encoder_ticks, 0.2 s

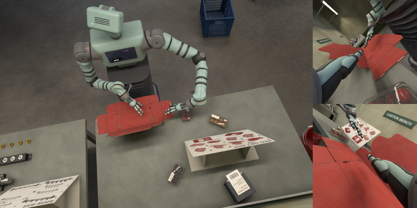R joints 7 13 -45 126 12 -73 51, 365 27 817, 21 29 -93, 87 39 32, 25, tips 46 87 63, 22 120 82, 3 129 85. L joints 31 64 -24 89 140 -84 -51, 468 290 862, 1 -25 -97, -9 96 -25, 25, tips 47 -87 62, 23 -121 81, 3 -129 86. Torso joints 234. Base. Camera 988 174 2096, -44 -1 -90, 17 98 -9
2132,2194,1536,3486,2187,1217,2623,25,46,87,63,22,120,82,3,129,85,2404,2771,1772,3062,3641,1088,1473,25,47,-87,62,23,-121,81,3,-129,86,234,0,0,2048

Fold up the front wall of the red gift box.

2136,2193,1537,3480,2190,1218,2623,25,47,88,63,22,120,82,3,129,85,2409,2766,1768,3050,3642,1082,1470,25,48,-87,63,23,-121,81,3,-129,86,234,-21,-9,2050
